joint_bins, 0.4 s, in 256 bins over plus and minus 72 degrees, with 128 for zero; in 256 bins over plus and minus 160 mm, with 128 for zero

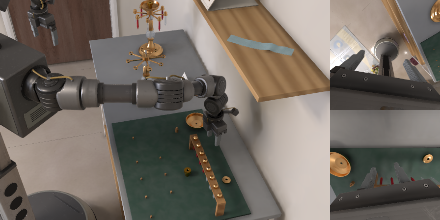R joints 97 61 -124 59 -64 15 -60, 506 -660 94, 5 -3 -100, -48 -88 0, 50. L joints 135 20 -102 130 -64 34 -157, 368 120 364, 0 0 -100, 0 -100 0, 110. Torso joints 763. Base. Camera -570 -1138 1312, 61 41 -68, 57 -82 1

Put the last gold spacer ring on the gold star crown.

124 139 124 115 133 135 111 116 128 128 128 128 128 128 128 255 128 128 128 128
